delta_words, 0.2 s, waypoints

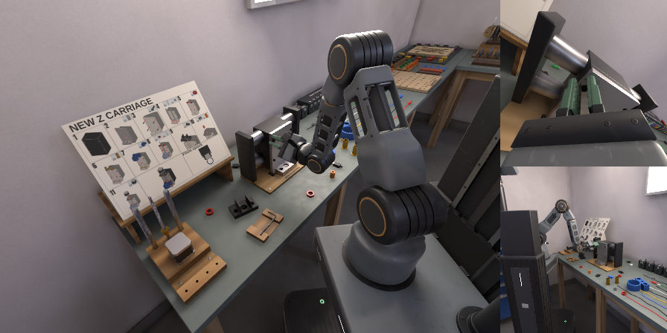R 56 464 750, -71 1 70, 47 -74 48, 15. Base. Camera 637, -5 61 79, 100 8 0

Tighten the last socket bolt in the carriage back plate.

R right 0 tipaway 20 tipright 20
